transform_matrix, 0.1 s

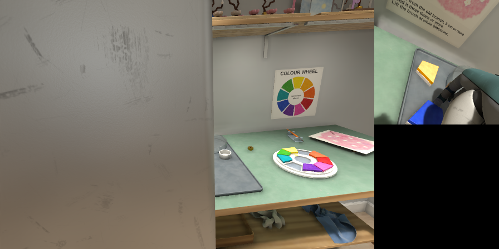R 555 -121 23, 5 11 -99, 90 -43 0, 26, tips 15 18 124, 15 74 125, 7 44 67. Base. Camera -211 -99 406, 95 -8 -31, -10 -99 -6
matrix: 0.424 0.904 0.049 0.555 0.898 -0.427 0.110 -0.121 0.121 -0.003 -0.993 0.023; gripper: 0.026; thumb: 0.015 0.018 0.124; index: 0.015 0.074 0.125; middle: 0.007 0.044 0.067
base: 0.000 0.000 0.000

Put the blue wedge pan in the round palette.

matrix: 0.419 0.907 0.049 0.555 0.900 -0.422 0.112 -0.121 0.122 -0.003 -0.993 0.034; gripper: 0.011; thumb: 0.015 0.024 0.123; index: 0.015 0.068 0.124
